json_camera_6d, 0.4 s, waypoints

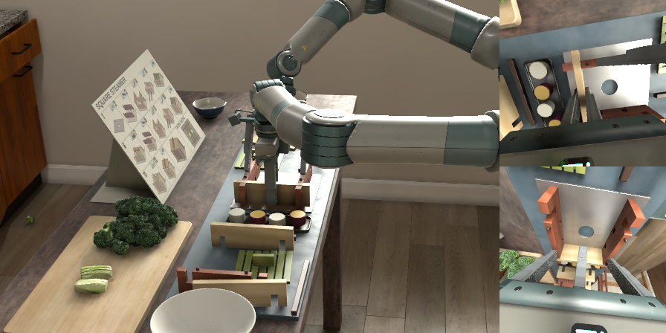R 61 4 2011, -9 97 -21, 98 5 -21, 125. L 54 72 1995, 5 90 44, 20 -44 88, 13. Base. Camera 976, -5 -90 -44
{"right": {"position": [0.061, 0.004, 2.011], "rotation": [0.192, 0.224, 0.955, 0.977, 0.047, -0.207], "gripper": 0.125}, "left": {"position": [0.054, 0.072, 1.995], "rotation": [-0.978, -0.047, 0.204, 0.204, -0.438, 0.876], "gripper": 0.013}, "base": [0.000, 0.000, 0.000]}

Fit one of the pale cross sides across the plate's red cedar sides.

{"right": {"position": [0.060, -0.001, 2.009], "rotation": [0.191, 0.207, 0.959, 0.978, 0.045, -0.205], "gripper": 0.126}, "left": {"position": [0.051, 0.075, 1.996], "rotation": [-0.978, -0.045, 0.205, 0.204, -0.437, 0.876], "gripper": 0.028}, "base": [0.000, 0.000, -0.001]}
